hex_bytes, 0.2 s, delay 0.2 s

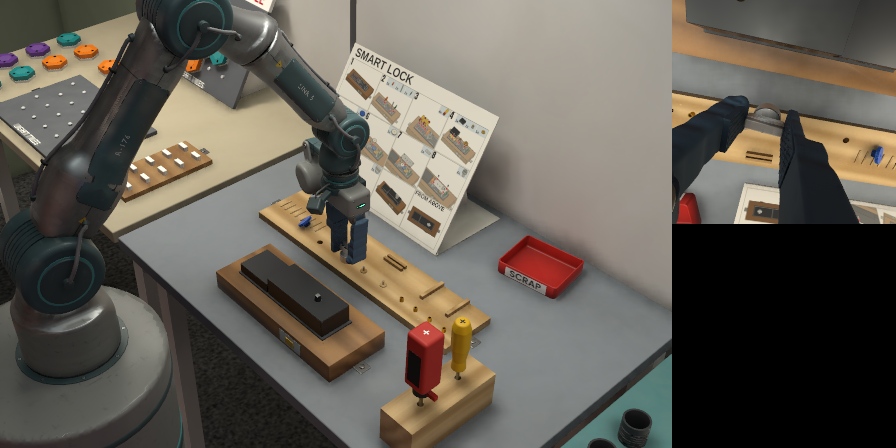R 3 1047 1310, 0 100 0, -58 0 82, 36. Camera 1158, 0 61 80, 100 1 0

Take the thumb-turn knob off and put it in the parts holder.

7629DA85380C809791B37
